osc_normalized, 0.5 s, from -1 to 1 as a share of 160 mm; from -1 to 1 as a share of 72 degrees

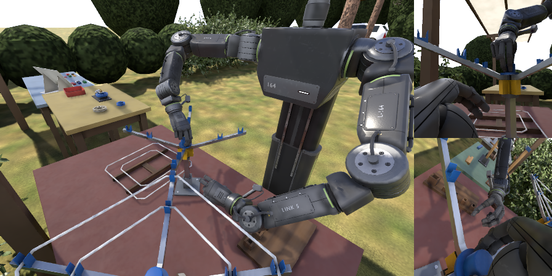R 400 -239 248, -2 -1 -100, 21 98 -1, 24, tips 12 20 104, 20 57 105, 5 57 105, -9 35 47, -18 34 43. L 422 -66 160, -41 -74 -53, -52 67 -53, 40, tips 12 -13 105, 20 -66 105, 5 -65 105, -9 -34 55, -18 -33 50. Base. Camera 774 274 641, -59 -62 -52, -72 69 1

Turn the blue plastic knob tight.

[-0.001, 0.002, -0.002, -0.003, 0.002, -0.637, 0.76, 0.000, 0.000, 0.000, 0.000, 0.000, 0.000, 0.000, 0.000, 0.000, 0.000, 0.000, 0.000, 0.000, 0.000, 0.000, -0.001, 0.002, 0.001, 0.000, 0.000, 0.000, 0.00, 0.000, 0.000, 0.000, 0.000, 0.000, 0.000, 0.000, 0.000, 0.000, 0.000, 0.000, 0.000, 0.000, 0.000, 0.000, 0.000, 0.000, 0.000]
